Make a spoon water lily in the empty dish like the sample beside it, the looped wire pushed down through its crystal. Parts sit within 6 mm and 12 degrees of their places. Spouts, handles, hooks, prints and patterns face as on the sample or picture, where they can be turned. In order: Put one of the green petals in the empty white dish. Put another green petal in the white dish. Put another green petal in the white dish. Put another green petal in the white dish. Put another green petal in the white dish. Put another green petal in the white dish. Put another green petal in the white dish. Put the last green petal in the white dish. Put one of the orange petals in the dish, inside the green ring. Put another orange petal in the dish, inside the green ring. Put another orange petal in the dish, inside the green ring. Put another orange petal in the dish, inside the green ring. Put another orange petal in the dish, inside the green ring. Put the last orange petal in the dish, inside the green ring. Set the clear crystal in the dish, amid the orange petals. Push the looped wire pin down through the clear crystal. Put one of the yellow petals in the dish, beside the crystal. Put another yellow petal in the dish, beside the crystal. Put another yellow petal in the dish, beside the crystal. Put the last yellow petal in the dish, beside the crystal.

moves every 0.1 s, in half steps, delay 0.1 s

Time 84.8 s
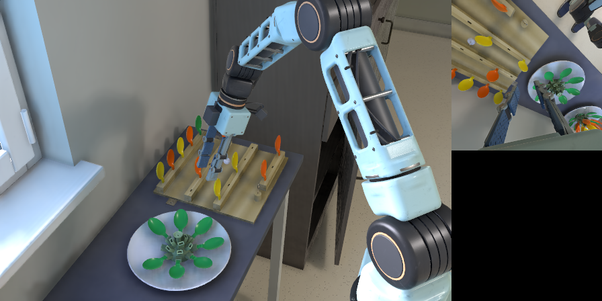C539 R490708492470595488548504412040e543587439

R508500586505534509500
R507500585504534512500
R509498583504534515500
R507498582503532516500
R507500582502532519500
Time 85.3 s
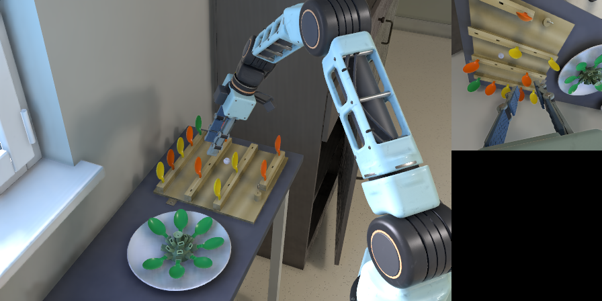C539 R492707518459591504513510401040e545593446

R507500582501532520500
R508498579501530520500
R506500577501528523500
R505502576499526524500
R504506571499524527500
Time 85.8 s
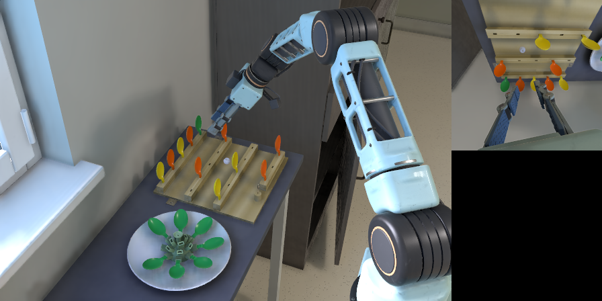C539 R494707540445582517483509402040e552602455

R499514565501522530500
R496522555504518533500
R492528548505514535500
R490534539507510533500
R486540530509506534500
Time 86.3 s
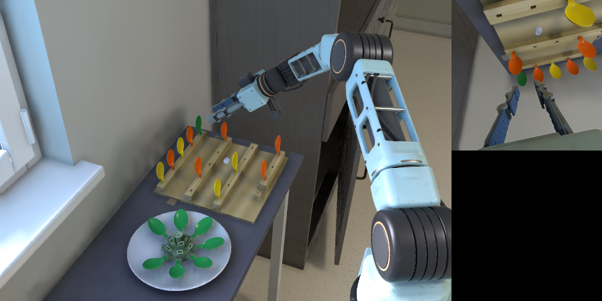C539 R493713556428563528465501406040e563618465

R484544521512504534500
R483542514511502532500
R485534510510502525500
R488526504508502519500
R493516501504500512500
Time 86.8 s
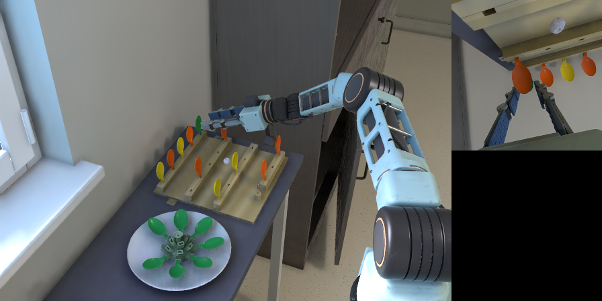C539 R489723561415539535462499408040e574642470

hold
R499502498501500502500
hold
hold
hold
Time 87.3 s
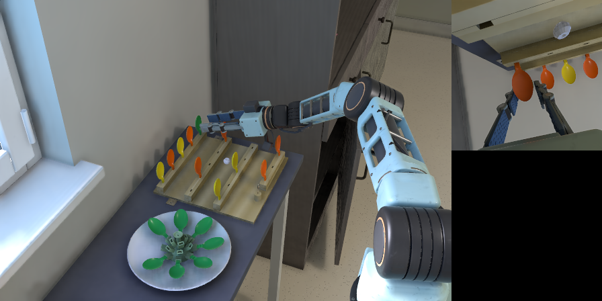C539 R489724561413535536462499408040e575648470

hold
R490504503
R482508507
R476512509
R476510509
R478508508
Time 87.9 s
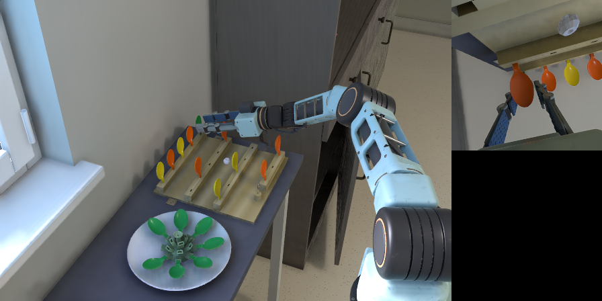C539 R485726562413535535462499408040e572651470

R482508507
R491506505
R497500503
hold
R500500500500500500489
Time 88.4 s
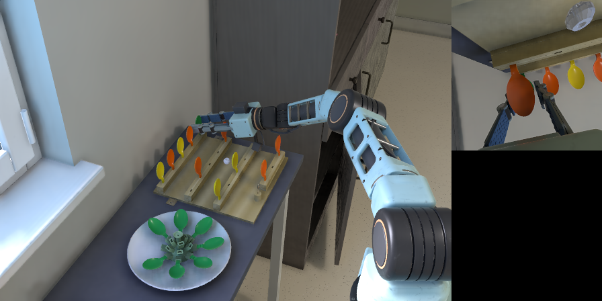C539 R481727564413535536462499408040e568654470

hold
R500500500
hold
hold
hold
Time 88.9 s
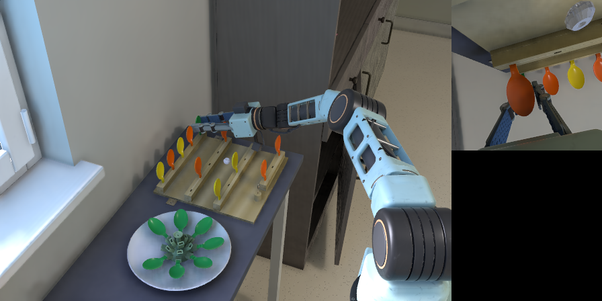C539 R482727564413535536462499408030e568654470

R498480501
R498456501
R497430497
R493418488498498494500
R486416467496498483500
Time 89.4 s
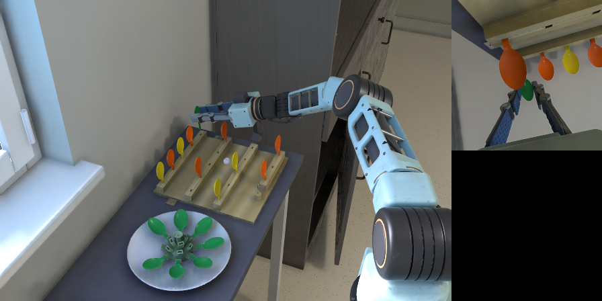C539 R481716563413535536462499408030e569646470

R479428445496496473500
R477448431493496467500
R478470425492496465500
R477484424492494465500
R478494422491492464500
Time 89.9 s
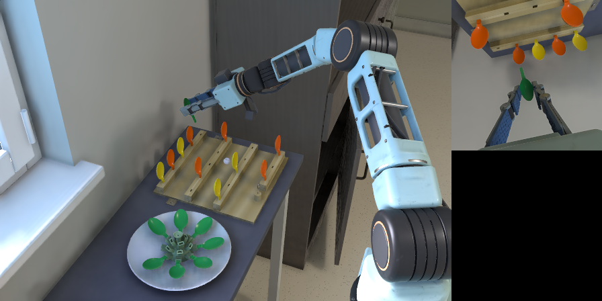C539 R475701546425559531465505406030e563612462

R477498421491492464500
R476500419491494464500
R475502412491492464500
R474504408491490464500
R472502402489490465500
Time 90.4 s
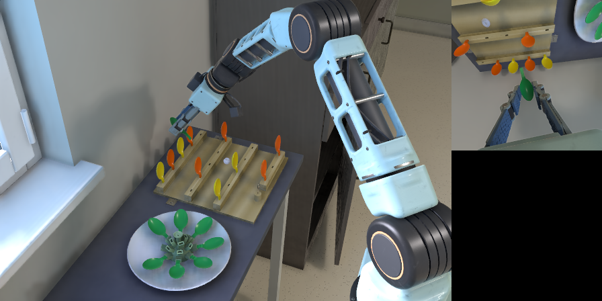C539 R469701524447582520475508404030e542595446

R469502399491490466500
R469502396492490468500
R469504396492488471500
R469504396493488475500
R468504394492488478500
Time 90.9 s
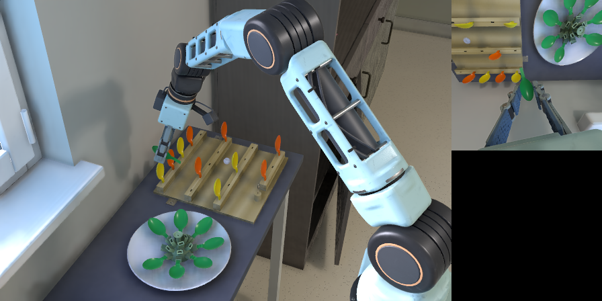C539 R462701496471595510486506401030e523589427

R471502395492488481500e472490450
R471502398495488484500
R470512400494488487500
R471528405494490487500
R476552417495490491500
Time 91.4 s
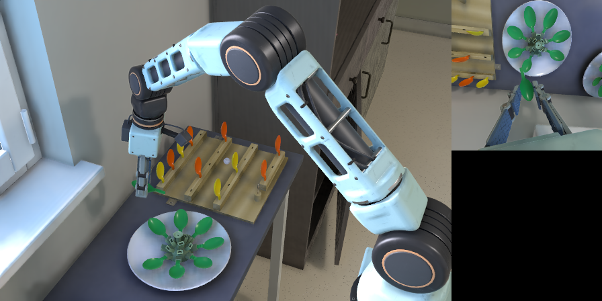C539 R455702470485599503497503400030e515586413

R480572431496492495500
R486586455496494498500
R490588475
R498576491
R499556496500500503500
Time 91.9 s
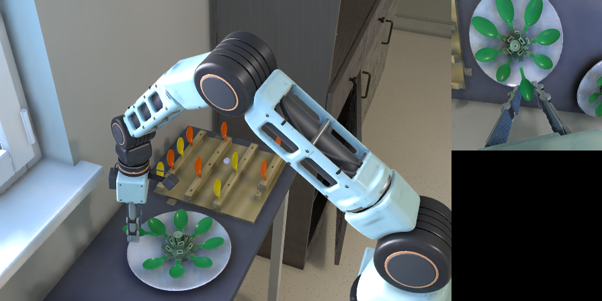C539 R450724454490600499503500400030e506594409

R500530500
R500512500
hold
R500500500
hold
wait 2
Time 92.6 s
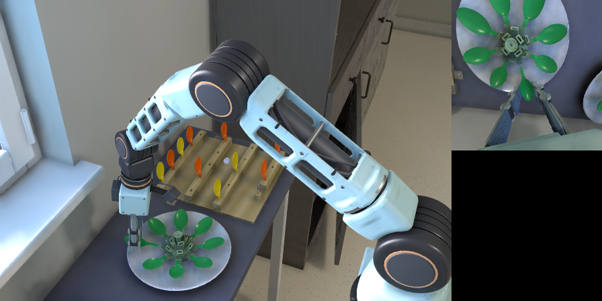C539 R450730454489599499503500400030e504599412

R504502502500500503500
R508504501
R508504501500500503500
R506504501
R508504501
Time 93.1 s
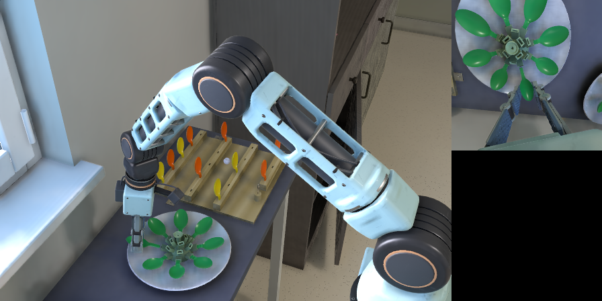C539 R451731454487599499503500400030e505598413

R508502501
R511504501
R511506501
R513506500
R513504500
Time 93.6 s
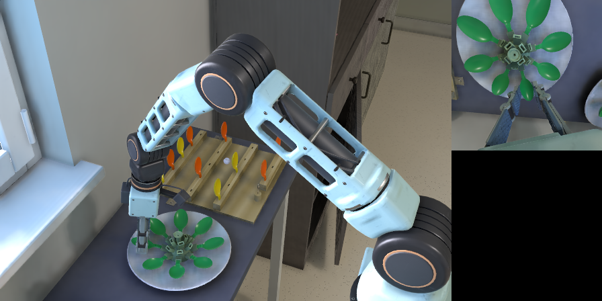C539 R454732454487599499503500400030e506597414

R508502501
hold
hold
R503502500499500498511
hold
hold
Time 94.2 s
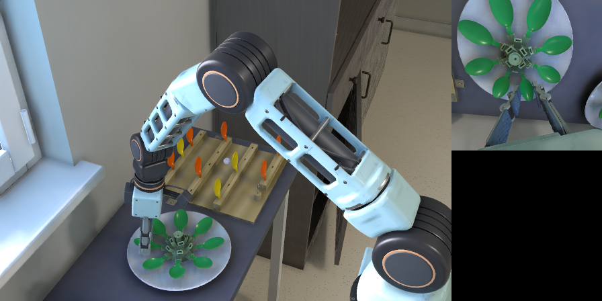C539 R455732454487599499503499400034e507597414

hold
hold
hold
R499480498
R500456500500500497500
R505434503
